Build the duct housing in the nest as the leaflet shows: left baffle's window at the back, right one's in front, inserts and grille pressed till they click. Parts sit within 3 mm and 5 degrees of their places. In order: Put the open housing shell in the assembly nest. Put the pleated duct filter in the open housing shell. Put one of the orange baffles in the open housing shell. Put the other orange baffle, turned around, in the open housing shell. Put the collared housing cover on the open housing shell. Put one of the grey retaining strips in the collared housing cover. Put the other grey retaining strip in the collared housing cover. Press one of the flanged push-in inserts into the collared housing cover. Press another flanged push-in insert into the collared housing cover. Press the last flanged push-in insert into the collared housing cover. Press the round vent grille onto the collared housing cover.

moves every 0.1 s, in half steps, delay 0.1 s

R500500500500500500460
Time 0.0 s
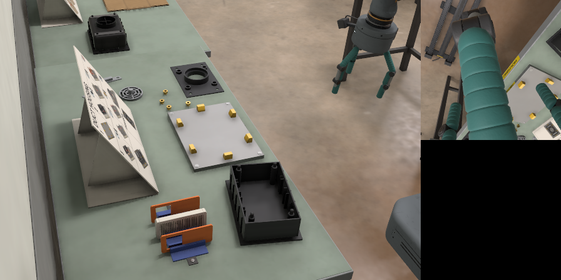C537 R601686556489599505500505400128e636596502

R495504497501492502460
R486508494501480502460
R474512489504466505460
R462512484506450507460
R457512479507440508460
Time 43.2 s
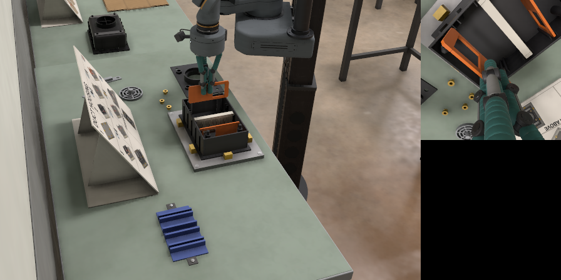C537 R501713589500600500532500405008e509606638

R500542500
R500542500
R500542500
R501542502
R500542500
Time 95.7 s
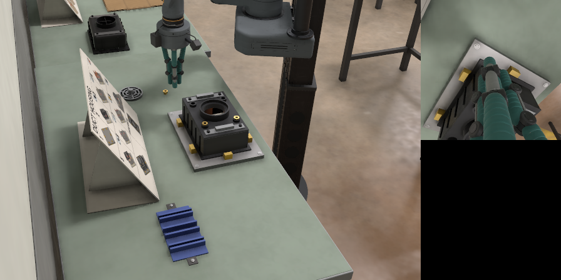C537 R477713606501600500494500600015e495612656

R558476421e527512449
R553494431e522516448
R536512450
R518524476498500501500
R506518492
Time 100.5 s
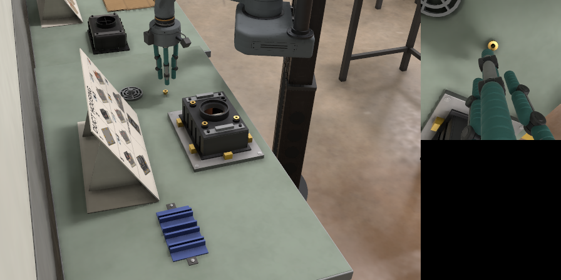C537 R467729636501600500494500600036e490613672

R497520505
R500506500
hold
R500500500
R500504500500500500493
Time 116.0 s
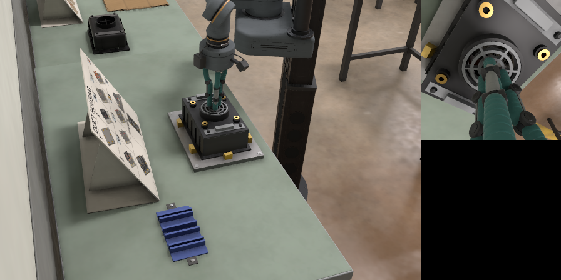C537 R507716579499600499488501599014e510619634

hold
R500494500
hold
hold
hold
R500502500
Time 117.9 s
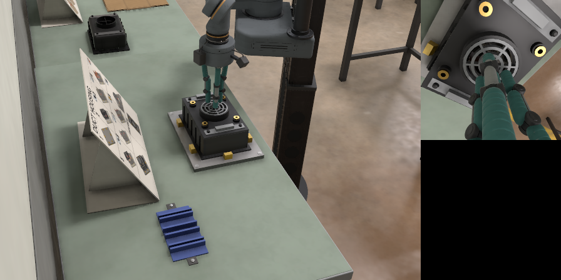C537 R507711579499600499487501599025e510617635

R514444504502500499540
R529450508500500500540
R544448514501500502540
R549442517502500501540
R541452511502500499540
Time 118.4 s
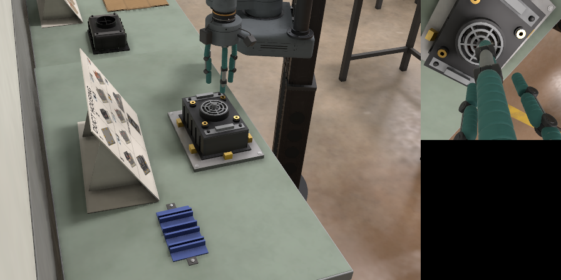C537 R514694581499600499487501599068e514609640

R525468507502500499540
R512486505502500499540
R502496501500500500537
hold
hold
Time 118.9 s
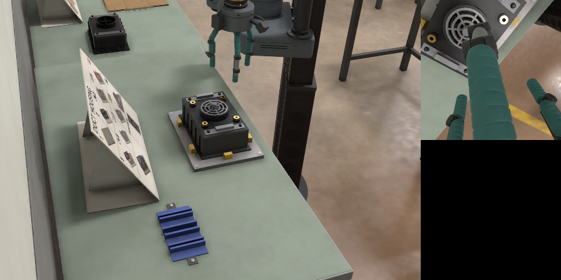C537 R519688583499600500487500599109e516607642

hold
hold
hold
hold
hold
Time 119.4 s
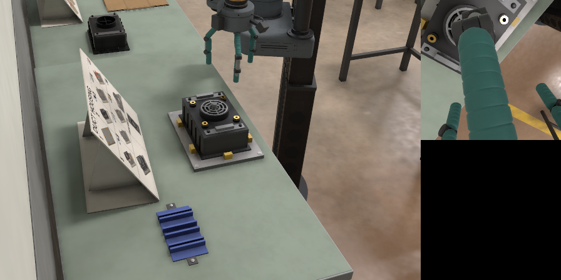C537 R519688583499600500487500599128e516607642

hold
hold
hold
hold
hold
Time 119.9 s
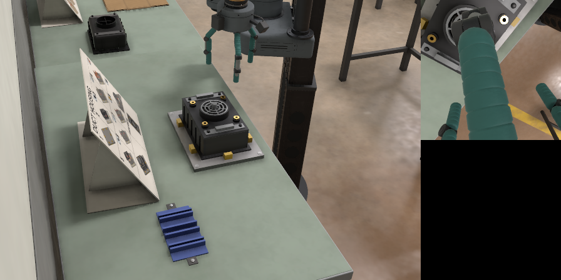C537 R519688583499600500487500599128e516607642

done
